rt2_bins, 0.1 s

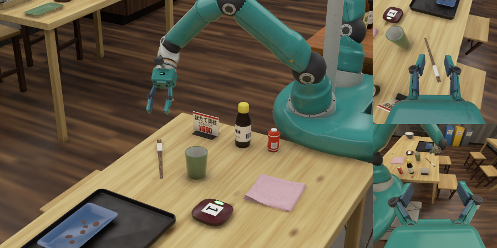R 435 -74 366, 1 95 -31, 99 2 11, 96. L 427 512 149, -26 74 -63, 96 29 -5, 45. Camera -594 1935 1020, 48 -74 -47, -85 -53 -2

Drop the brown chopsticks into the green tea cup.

0 128 128 128 128 128 128 0 128 128 124 131 126 145 135
